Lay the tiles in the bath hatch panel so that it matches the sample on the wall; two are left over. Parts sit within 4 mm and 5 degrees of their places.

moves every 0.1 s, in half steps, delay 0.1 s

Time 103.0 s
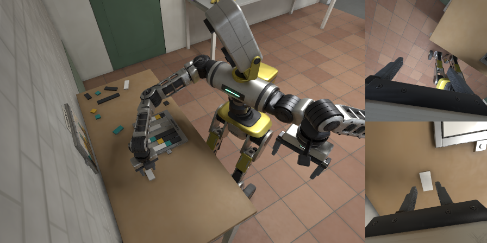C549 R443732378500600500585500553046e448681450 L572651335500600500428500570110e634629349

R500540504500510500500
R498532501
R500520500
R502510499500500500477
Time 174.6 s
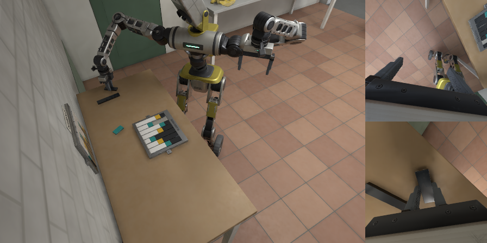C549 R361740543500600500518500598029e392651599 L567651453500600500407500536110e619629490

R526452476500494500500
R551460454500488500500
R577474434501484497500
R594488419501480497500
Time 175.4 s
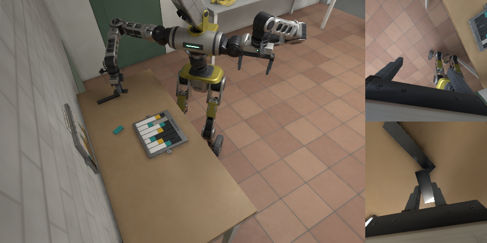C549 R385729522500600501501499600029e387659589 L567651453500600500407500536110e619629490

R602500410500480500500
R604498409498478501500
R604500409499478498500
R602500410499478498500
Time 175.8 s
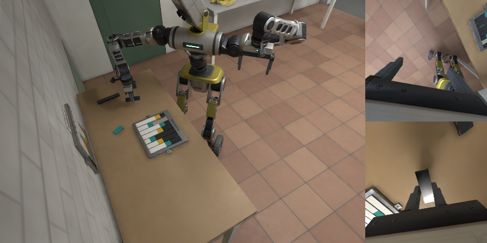C549 R410729500500600500482500598029e383673566 L567651453500600500407500536110e619629490

R602502410500478500500
R602504410500478500500
R602508410499478498500e557522377
R596514416497480499500
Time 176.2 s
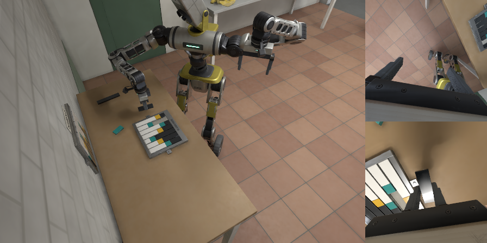C549 R432729480500600501466499594029e390683538 L567651453500600500407500536110e619629490

R586518425498482501500
R563518448498488501500
R539516467499492498500
R517510485
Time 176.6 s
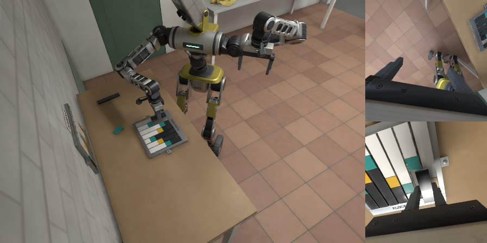C549 R450733465499600501455499589029e403686518 L567651453500600500407500536110e619629490

hold
hold
hold
R497506499
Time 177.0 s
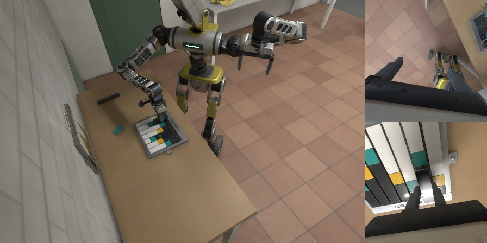C549 R452734463500600500453500588029e405687517 L567651453500600500407500536110e619629490

R495510498
R492510497
R491508496
R494508496
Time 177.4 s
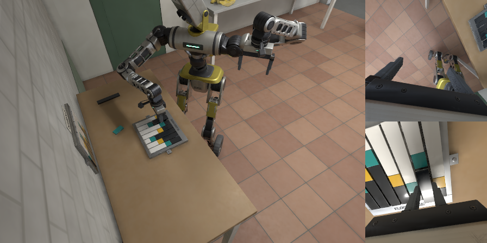C549 R451736462500600500453500588029e405687517 L567651453500600500407500536110e619629490

R497508499
R500504500
hold
hold
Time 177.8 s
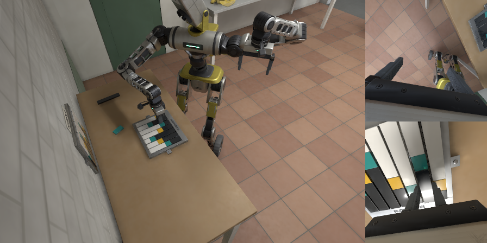C549 R450737462500600500453500588029e405688517 L567651453500600500407500536110e619629490

R500500500500500500510
R500500500500500500509
hold
hold
R500494500
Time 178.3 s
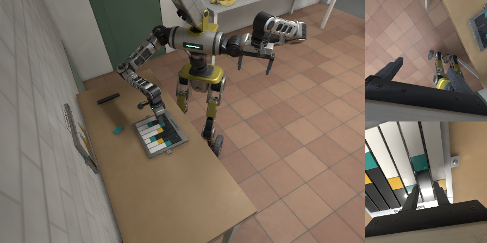C549 R450737462500600500453500588038e405688517 L567651453500600500407500536110e619629490

R500482500
R502472499498500501508
R504470498
R513460495501500502530
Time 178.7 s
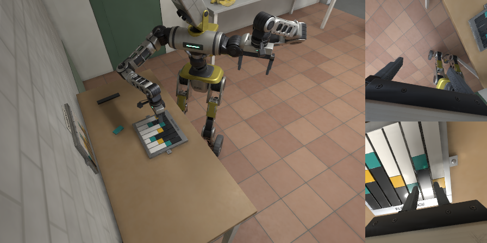C549 R450734462500600500453500588040e404687517 L567651453500600500407500536110e619629490

R529438487499500503500
R547418478496500506529e527440451
R564406472494500510500e537400436
R574404469494500514511e552388435
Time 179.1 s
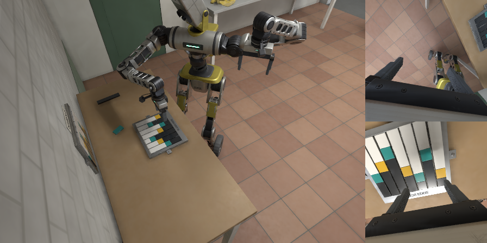C549 R456721459498600498453500588099e408679510 L567651453500600500407500536110e619629490

R579410467493500517500e572390439 Le500498500
R570428469492500515500e571404455
R547452478493500513500e553432476
R525474487
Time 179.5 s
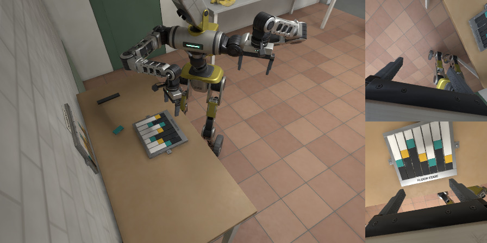C549 R472702452486599493453500589110e422656498 L567651453500600500407500536110e619629490

R509490495
hold
R500500500
hold
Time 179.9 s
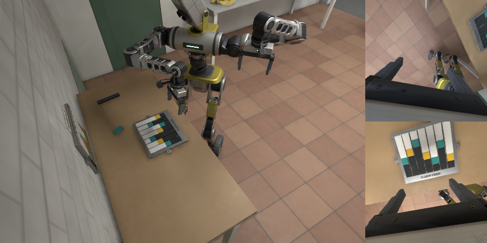C549 R475699451483598492453500589110e426652496 L567651453500600500407500536110e619629490

hold
hold
hold
hold
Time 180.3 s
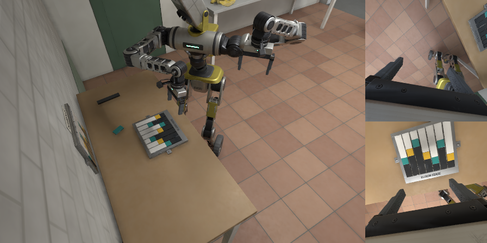C549 R475699451483598492453500588110e426652496 L567651453500600500407500536110e619629490

hold
hold
hold
hold
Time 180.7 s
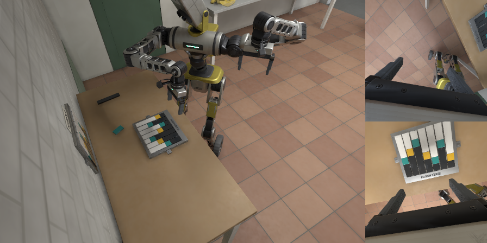C549 R475699451483598492453500588110e426652496 L567651453500600500407500536110e619629490

done
